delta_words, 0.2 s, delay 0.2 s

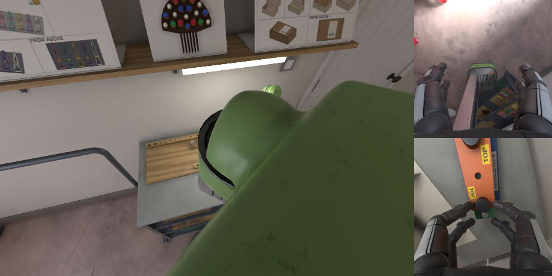R 320 707 645, 0 100 0, 24 0 97, 34, tips 18 -25 146, 18 25 147, -18 24 146, -18 -24 146. L -299 602 -562, 0 100 0, -82 0 58, 126, tips 18 74 147, 18 -74 147, -18 -74 147, -18 74 147. Base. Head -60 52. Camera 1662, 0 78 62, 100 0 0

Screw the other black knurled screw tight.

R left 4 up 1 away 16 ccw 56 close 1t500499500i500500500r500500500 L right 0 tipaway 0 B500500500 E499500
